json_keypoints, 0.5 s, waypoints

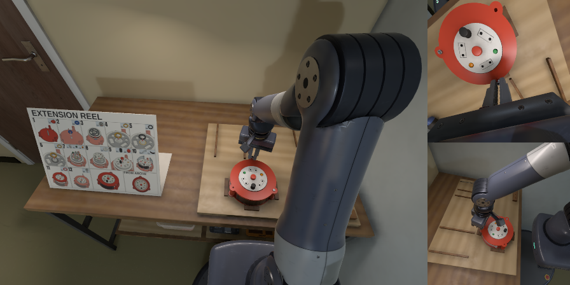R 455 49 898, 0 0 -100, 26 97 0, 8. Base. Camera 17 159 1511, 62 4 -78, 7 -100 0
{"arm": {"points": [454.3, 49.2, 1018.1, 451.0, 36.0, 898.1, 458.2, 62.6, 898.2]}, "base": [0.0, 0.0, 0.000]}

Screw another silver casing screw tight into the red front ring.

{"arm": {"points": [455.3, 48.2, 1015.7, 453.0, 38.7, 895.7, 458.3, 58.0, 895.7]}, "base": [0.1, 0.2, 0.001]}
